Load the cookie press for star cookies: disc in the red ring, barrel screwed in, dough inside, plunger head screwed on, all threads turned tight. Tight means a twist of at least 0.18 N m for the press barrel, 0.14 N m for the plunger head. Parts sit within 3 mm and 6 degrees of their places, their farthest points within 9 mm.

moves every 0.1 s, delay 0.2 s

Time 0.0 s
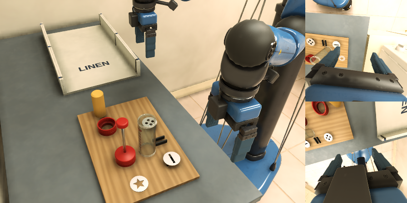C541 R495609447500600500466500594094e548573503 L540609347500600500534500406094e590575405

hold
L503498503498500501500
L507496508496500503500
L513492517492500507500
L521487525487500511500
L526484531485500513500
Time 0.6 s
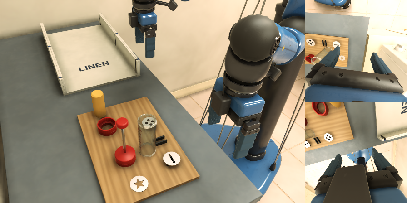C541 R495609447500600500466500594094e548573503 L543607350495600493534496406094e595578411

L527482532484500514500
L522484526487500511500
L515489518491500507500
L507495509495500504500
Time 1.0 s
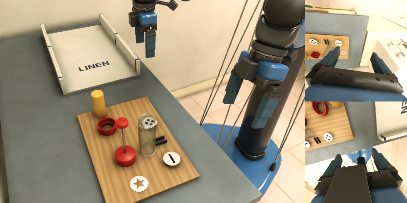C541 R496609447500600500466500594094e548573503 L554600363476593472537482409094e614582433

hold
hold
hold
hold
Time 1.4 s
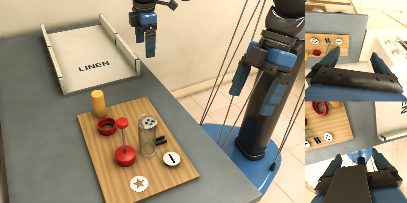C541 R495609447500600500466500594094e548573503 L556599365473591468537479410094e618582438

R501499501 L501499501 B502502501
B508507505
B515515511
B522522516
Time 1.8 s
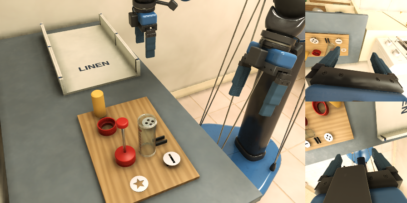C541 R495609446500600500465500594094e547573501 L557598364473591467538479410094e618582437

B527528519
B531532521
B533533522
B533532523
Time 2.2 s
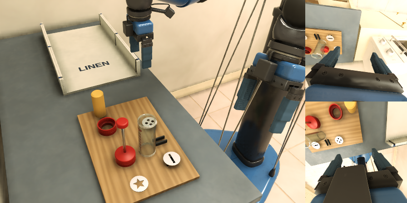C541 R490609420500600500459500591094e540573483 L557599342475591466543479412094e614582422

B530530522
B526527519
B521522515
B515515511
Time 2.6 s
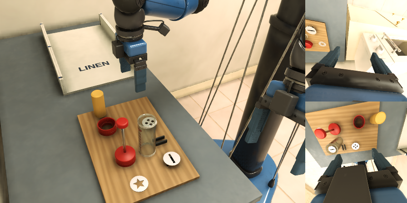C541 R487609398500600500454500589094e533573460 L558599324477591465548479415094e611582405

B508508506
hold
hold
hold
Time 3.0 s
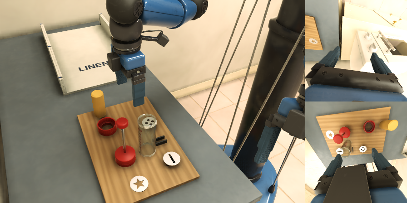C541 R487609389500600501452500588094e531573453 L559599317478591465550480416094e610582399

hold
hold
hold
hold
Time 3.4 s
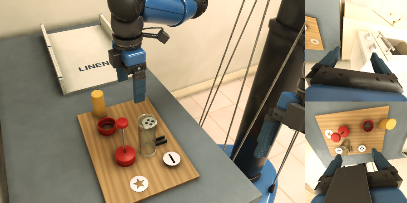C541 R487609390500600500452500588094e531573453 L559599318478591464550479416094e610582400

hold
hold
hold
R500504504499501503484 L495503503502496501472
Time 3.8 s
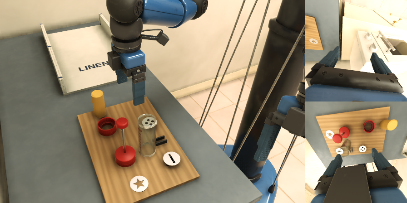C541 R487609390500600500452500588094e531573453 L559599318478591464550479416094e610582399

R500510508499502506500 L487509506505490503500
R501519515497504511500 L476517511509482505500
R501525522495505515500 L467522516512475507500
R501529528494506518500 L461525520513471508500
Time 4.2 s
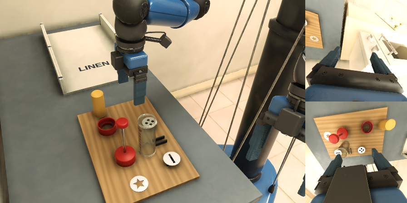C541 R487614393491600498455498589083e535576459 L554603321479592468563488424078e610582398

R500530530494506520500 L459526521514469507500
R501531530493506521500 L459527522515468506500
R501531529492507520500 L459527521515468506500
R501530528492506520500 L459528520514468505500
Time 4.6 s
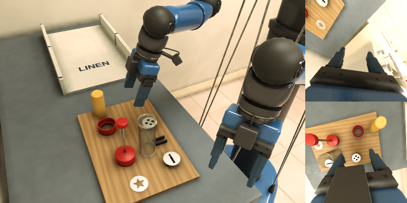C541 R488627406462592491465494594078e550582480 L536614330483596479591508460066e605582391

R501530528492506520500 L458528520514467504500
R501529528492505518500 L458527520514467503500
R502525525492504516500 L459526520513467501500
R502518518494503512500 L458526520513467500500
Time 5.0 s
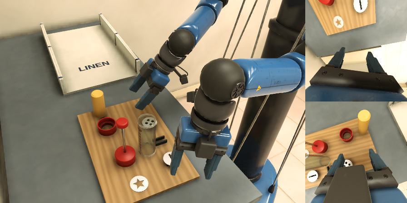C541 R488640419436576486475497597078e559581498 L518627339485598491598516511066e594581385

R501511511496502508500 L458527520513467500500
R500505505498501504500 L460526519512468499500
L464523518511470498500
L473517513508478498500
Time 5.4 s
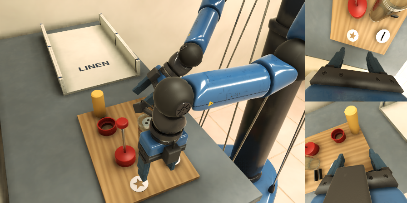C541 R489646424426565484478500598078e561580504 L500639348489599503581508558066e579578380

L483510508505486499500
L492504504503493500500
hold
hold
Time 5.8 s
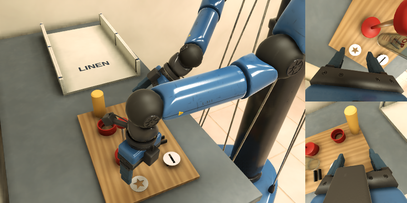C541 R489646424426565484478500598078e561580503 L491644352490599509564500577066e571574377

hold
hold
hold
L501507499
L502515498
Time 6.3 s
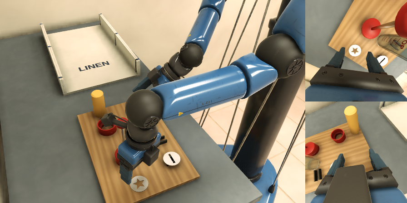C541 R489646424426565484479500598078e561580503 L492644352489599509564500576066e571574377

L502522499
L500524499
L500520499
L500514500
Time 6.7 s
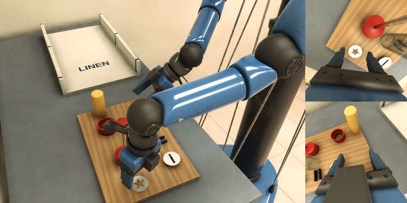C541 R489645424426565484479500598078e561580503 L492653352490599509564500576066e569573376

hold
L500502501
L501502501500500500500
L501502500500500500478
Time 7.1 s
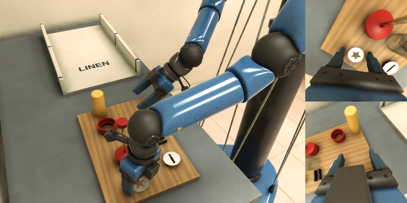C541 R489646424426565484479500598078e561580503 L492656351489599509564500576066e568573376

hold
hold
hold
hold
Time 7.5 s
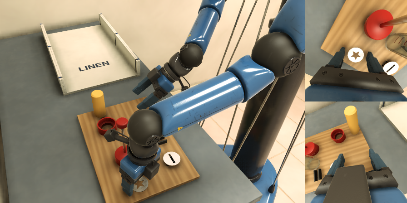C541 R489646424426565484479500598078e561580503 L492656351489599509564500576048e568573376

hold
L500499501
L500494501
L500485500
L500478500
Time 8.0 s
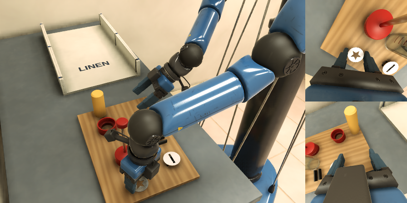C541 R489646424426565484479500598078e561580503 L492656352489599509564500576047e569573376

L500481500
L500491500
hold
hold
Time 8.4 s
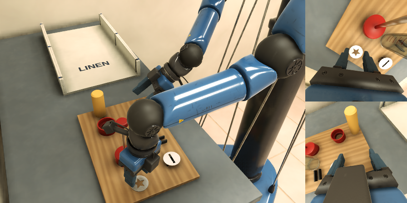C541 R489645424426565484479500598078e561580503 L492648352489599509564500576044e570574377

L500498499499500499522
L501496499498500497500
L503493499496500495500
L503491498494500493500
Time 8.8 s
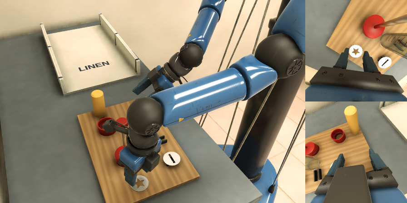C541 R489646424426566484479500598078e561580503 L492648351490599508564500576044e570574377

L502492498495500494500
L502495499497500496500
hold
hold
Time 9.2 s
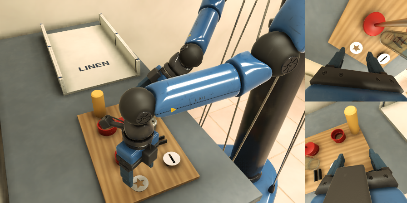C541 R489646424426565484479500598078e561580503 L493645351499600501564500576066e568573378

hold
hold
hold
L500507500
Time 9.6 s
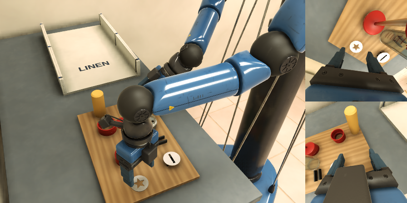C541 R489646424426565484479500598078e561580503 L494644350500600500564500576066e568573378

L500516500
L500522500
L500524500499499500500
L500520500
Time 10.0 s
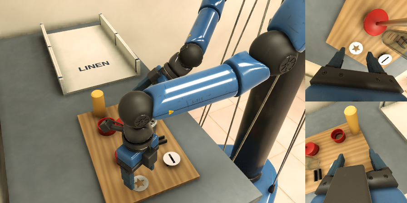C541 R489646424426565484479500598078e561580503 L494651351500600500564500576066e566572377

L500514500500500500500
L500507500
hold
hold
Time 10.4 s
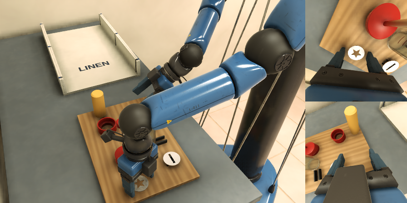C541 R489645424426565484479500598078e561580503 L493657350500600500564500577066e564571377

L501502501500500500475
hold
hold
hold
hold
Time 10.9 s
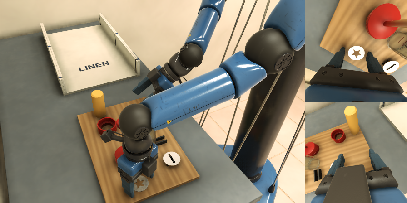C541 R489646424426565484479500598078e561580503 L493657351500600500564500577054e564571377

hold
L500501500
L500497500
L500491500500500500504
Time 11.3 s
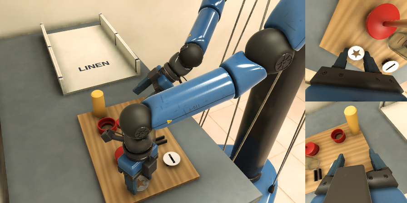C541 R489646424426565484479500598078e561580503 L493657351500600500564500577048e564571377

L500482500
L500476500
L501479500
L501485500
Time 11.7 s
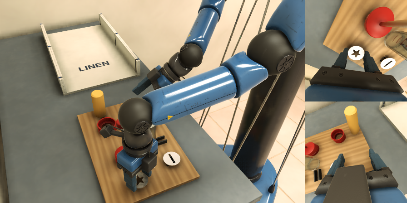C541 R489646424426566484479500598078e561580503 L493650351500600500564500577048e566572378

L500493500
L499498500
hold
hold
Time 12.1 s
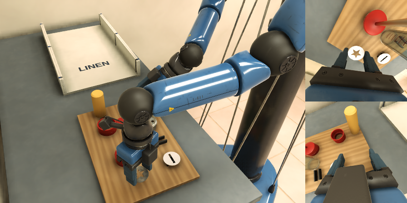C541 R489646424426565484479500598078e561580503 L493646351500600500564500577048e567573378

hold
R500499500 L500499500
Re501505502 Le501505500
R500499500e501510503 L500499500e501512501
Re502514505 Le502516501
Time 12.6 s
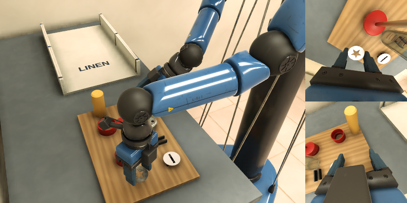C541 R489645424426565484479500598078e561581504 L493646351500600500564500577048e567573378

Re502515504 Le501516501
Re501514504 L501500500e501515500
R500500500e501511503 Le500512500
Re500507501
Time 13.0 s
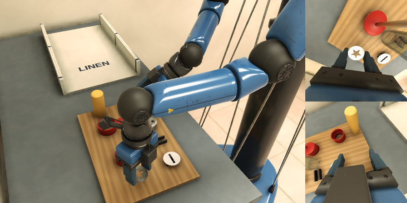C541 R489645424426566484478500598078e561587505 L493646350500600500564500577048e568580378

L500500500
hold
hold
hold
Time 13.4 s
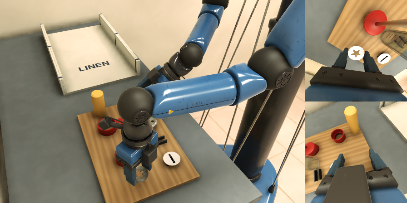C541 R489645424426566484479500598078e562589506 L493646350500600500564500577048e568582378

L493497500500502500500
L485492500500505500500
L472486500500509500500
L461481501500512500500
L455478503500514500500
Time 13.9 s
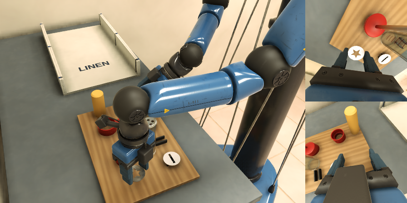C541 R489645424426565484479500598078e562589506 L487643351500600500570500572048e562579377

L454479506500516500500
L455482516500517500500
L459486526500517500500
L465492536500516501500
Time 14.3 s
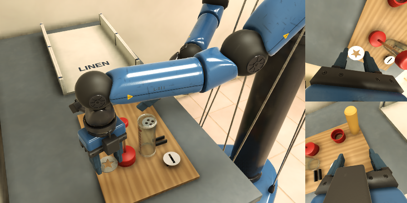C541 R489646424426566484479500598078e562589506 L467634354501600500585499553048e543564375

L473498543500516501500
L484504548500517500500
L493509549500517500500
L505516547500516500500
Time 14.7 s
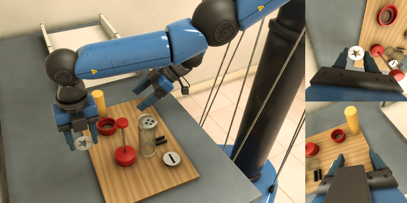C541 R489645424426565484479500598078e562589506 L455633370500600500594500533048e531552382

L515519545501516500500
L521521541501515500500
L522520537500513500500
L517515527500510500500
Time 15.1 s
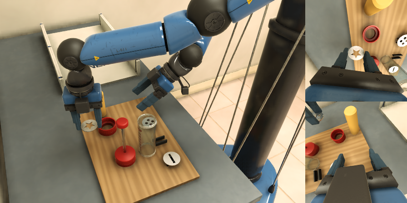C541 R489646424426566484479500598078e562589506 L459640390501600500600499509048e536560392

L510509517501506500500
L504504508501503500500
hold
hold
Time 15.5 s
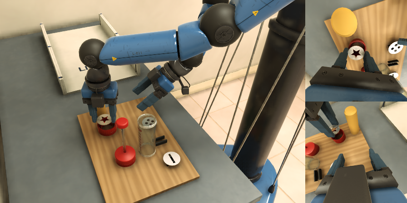C541 R489645424426565484479500598078e562589506 L465646401500600500600500495048e542565396

hold
hold
L501503499
L501506499
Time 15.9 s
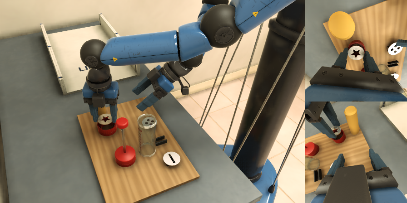C541 R489645424426565484479500598078e562589506 L465646401500600500600500495048e542565396

L501507499
L500507499500499501500
L500506499
L501505500500500500500
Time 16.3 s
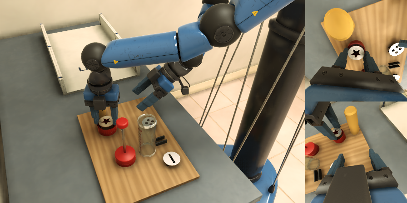C541 R489646424426566484479500598078e562589506 L465649400500600500600500496048e541565396

hold
L499500501500500500514
L500500500
hold
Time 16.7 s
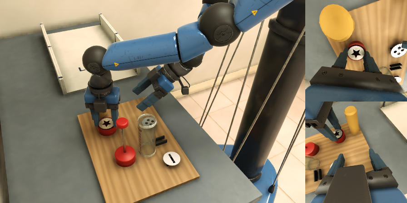C541 R489645424426565484479500598078e562589506 L465650400500600500600500496048e540564396

hold
hold
hold
hold
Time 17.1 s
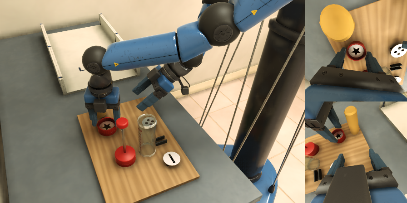C541 R489645424426566484479500598078e562589506 L465650400500600500600500496062e541564396

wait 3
R501497500 L500497500e500497500
R501491500e500491500 L500490500e500491500
R500484500e500484500 L500483500e500483500
R500480500e500480500 L500480500e500479500
R500482500e500481500 L501482500e499481500
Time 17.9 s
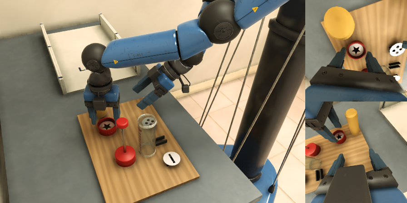C541 R489640424426565484479500598078e562585506 L465645400500600500600500496062e541561396

R500489500e500488500 L501489500e500488501
hold
hold
hold
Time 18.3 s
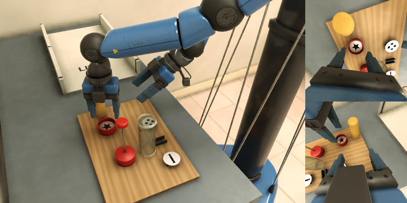C541 R489637424426565484478500598078e562580506 L466641400500600500600500496062e541555396

hold
hold
R497502496500498500493 L502494497500496500506
R492505489500496500500 L505486491500491500500
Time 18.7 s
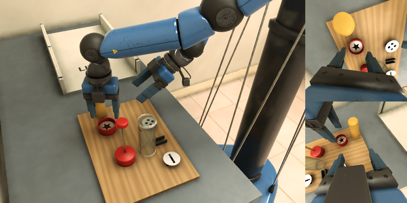C541 R488637424426566483478500598078e562580506 L465641400500600500600500497062e541555396

R485509480500492499500 L508476483500483500500
R479513472500489499500 L512468476500476500500
R476514468500488500500 L514462473500472500500
R477514469500488501500 L516460472500470500500
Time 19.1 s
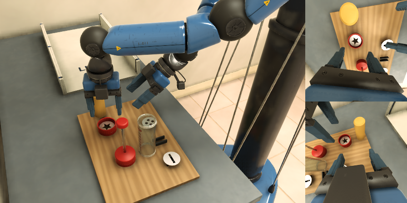C541 R481641414430566474465500594071e560581499 L470629392499600500597500525068e548562393

R483510477500490500500 L521462473500468499500
R490506486500494500500 L529467476500466499500
R496502494 L539478483500466499500
R500500499500499500500 L547489490500468499500
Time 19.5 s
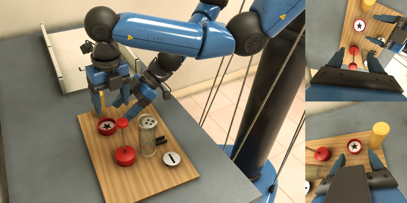C541 R474646405433566466454500589071e556582489 L480614381499600500573500568068e557568388

L545500495499470500500
L536509498499473500500
L521515499500480499500
L507515499500487499500
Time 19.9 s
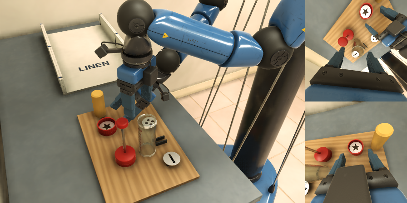C541 R474645405433566465454500589071e555582489 L498615379499600500538501592068e573576388

L501510499500494499500
L500504500500498500500
hold
hold
